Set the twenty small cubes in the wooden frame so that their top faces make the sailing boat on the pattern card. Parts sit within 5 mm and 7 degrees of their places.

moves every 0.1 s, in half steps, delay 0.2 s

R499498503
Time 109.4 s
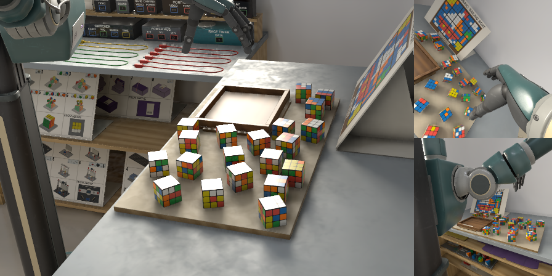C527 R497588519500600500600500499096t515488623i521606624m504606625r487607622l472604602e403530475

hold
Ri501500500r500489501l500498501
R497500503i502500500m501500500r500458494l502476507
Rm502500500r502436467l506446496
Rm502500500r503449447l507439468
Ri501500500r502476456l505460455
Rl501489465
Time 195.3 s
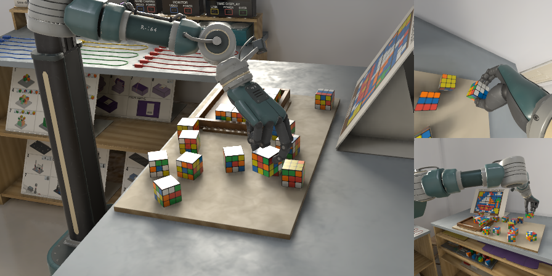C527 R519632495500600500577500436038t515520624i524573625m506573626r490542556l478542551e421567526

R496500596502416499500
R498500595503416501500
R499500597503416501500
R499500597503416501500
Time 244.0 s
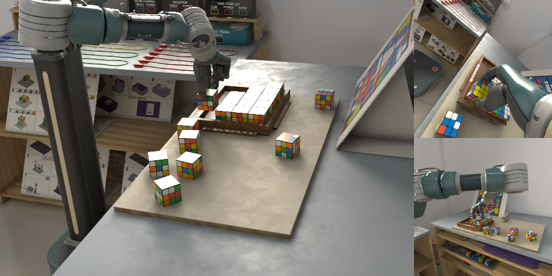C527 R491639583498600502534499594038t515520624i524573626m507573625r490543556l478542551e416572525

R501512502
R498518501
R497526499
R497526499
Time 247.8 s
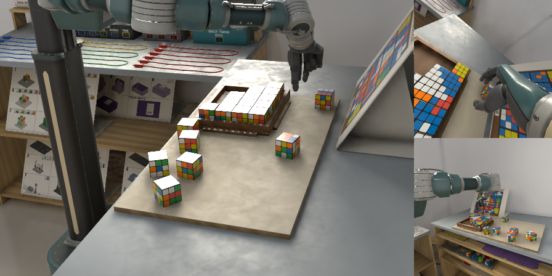C527 R552639596500600501538500593051t515514624i524580626m507580626r490540566l479539559e468578555

R538504509
R517500506
R503500503
R498500501
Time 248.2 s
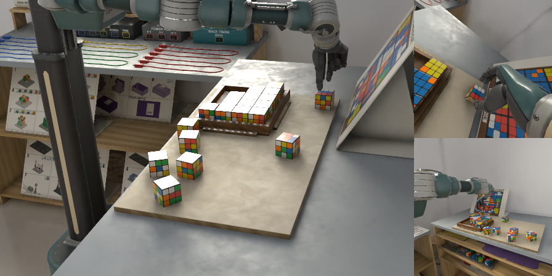C527 R566640599500600500539500592051t515514624i524580626m507580626r490540566l479539559e479582575

hold
hold
hold
hold
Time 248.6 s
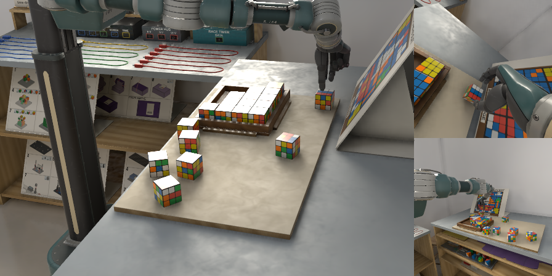C527 R567641599500600500539500592051t515514624i524580626m507580626r490540566l479539559e480582577

hold
R494498502
hold
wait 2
R494512502
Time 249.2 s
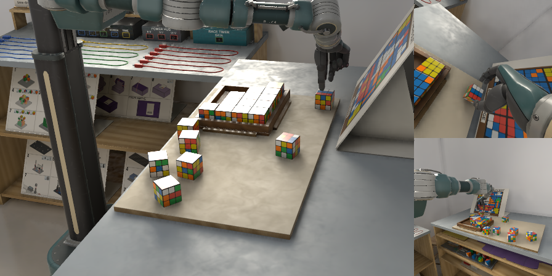C527 R567641598500600500539500592051t515514624i524580626m507580626r490540566l479539559e480582576

R494524500500502500500
R494532500
R496530501
R495524504
R495516504t500503500i500497500m500496500
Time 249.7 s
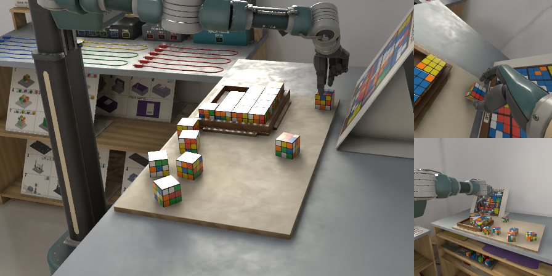C527 R567644598500600500540500592051t515514624i524580626m507580626r490540566l479539559e479584576

R497506503t500505500i500494500m500494500
Rt500505500
Rt500505500i500494500m500494500
Rt500504500
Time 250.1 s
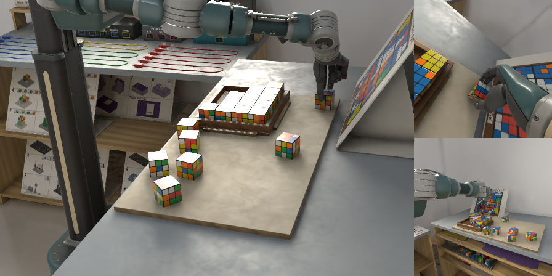C527 R566648598500600500540500592046t515516624i524577626m507577626r490540566l479539559e480587577

Rt500500499i500498500m500499500
Rt500505499i499497499m500498499r500500499
Rt501510498i499495498m500496498r500500497l500500498
R496490501t501512498i499494499m499495498
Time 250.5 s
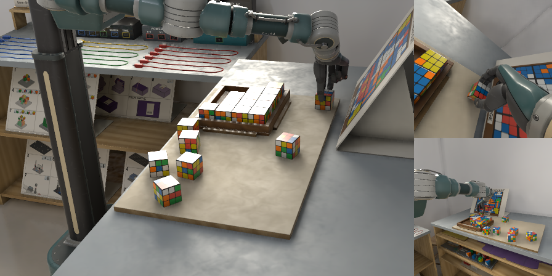C527 R567649598500600500540500592040t515518624i524573626m507573626r490540566l479539559e480587577

R497472503r500500497l501500497
R497450503t501512498m500495498r500500497e501470491
R497432503m500495499l501501498e499460487
R490430502500504500500r500500497l500500498e490458469
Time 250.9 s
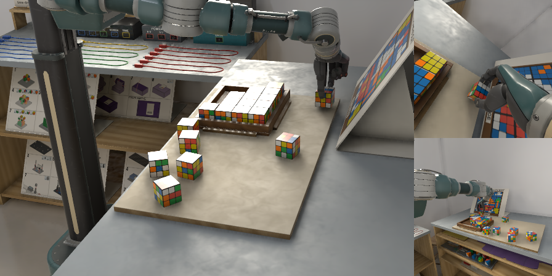C527 R567644598500600500540500592038t515520624i524572626m506573625r490540562l479540556e480584576

R481444505500512500500e476460449
R466464507500524500500i500494499r500501497l500500498
R451482512500534500500
R439496515500540500500r500501498l500501498
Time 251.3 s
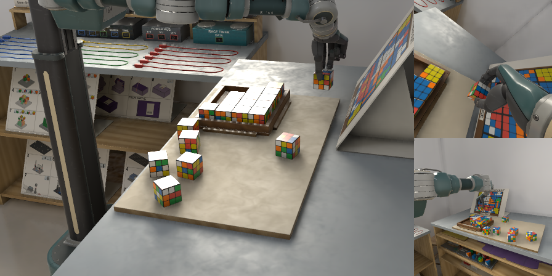C527 R564633599500600500545500589038t515520624i524573626m506573625r490540560l479540554e477577569

R434498517499546498500
R428498519499550498500r500501498l500501498e447426450
R423496523502552499500e456402474
R427496522503548501500e469388503
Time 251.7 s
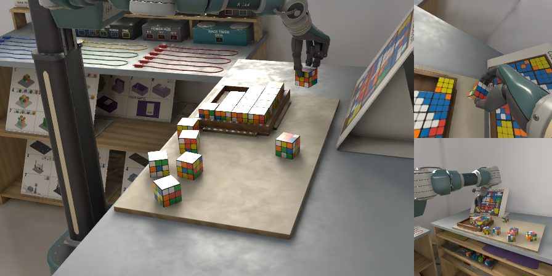C527 R551633601501600499572500569038t515520624i524572626m506573625r490541557l478541552e463564551

R439496519503542501500r500501499l500501500e484384530
R447498514500538500500e494398545
R449500513501536502500e493424537
R447500514501534502500e486466509
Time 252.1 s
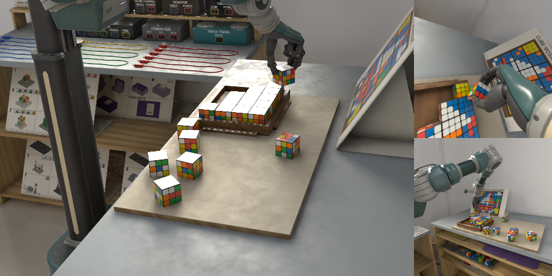C527 R539632604500600500588500547038t515520624i524572626m506573625r490542556l478542551e459546552

R436502516501544502500e479516467
R417504519500558500500e477542451
R408502522500568500500e485552454
R409502524499568498500e504544481
